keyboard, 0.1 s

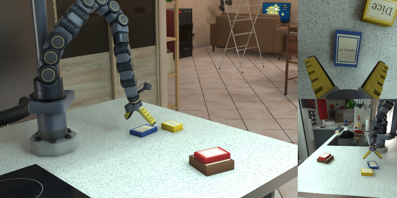R -46 504 1503, 21 95 22, 75 -1 -66, 88. Camera 1455, -1 27 96, 100 3 0

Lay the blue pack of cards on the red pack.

> f2 w1 x1
